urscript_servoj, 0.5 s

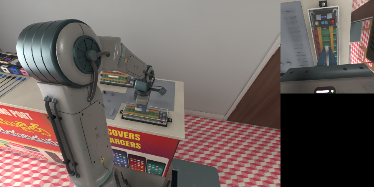R joints 53 13 -46 123 9 47 76, 20 -384 52, -5 -1 -100, 0 100 -1, 9. Torso joints 563. Base. Head -77 42. Camera -58 69 583, 16 -72 -68, -98 -22 0
servoj([0.9227, 0.2285, -0.8054, 2.1494, 0.1596, 0.8245, 1.3206])
rq_move(234)
set_torso([0.563])
set_base([0.000, 0.000, 0.0000])
set_head([-1.3507, 0.7416])

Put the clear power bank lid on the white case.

servoj([0.9295, 0.2415, -0.8001, 2.1576, 0.1738, 0.8070, 1.3086])
rq_move(255)
set_base([0.000, 0.000, -0.0002])
